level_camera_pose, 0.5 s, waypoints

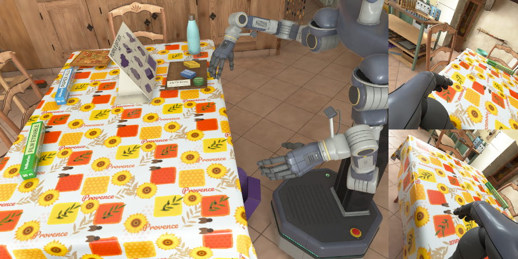R 81 692 1270, -7 99 -8, -62 -11 -78, 96, tips 15 -12 123, 21 106 124, 4 106 125, -13 107 121, -28 105 102. L 184 661 682, -59 50 63, 73 0 68, 96, tips 15 12 123, 21 -106 124, 4 -106 125, -12 -107 122, -28 -105 102. Base. Camera 1593, -5 62 78, 100 8 0
R520673568493599492438489422096t500500500i500500500m500500500r500500500l500500500 L546665421441550563573500568096t500500500i500500500m500500500r500500500l500500500 B500500500

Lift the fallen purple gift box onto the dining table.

R519673567494599492438489422096 L545666420441550563573500568096r500501500l500501500 B475481500
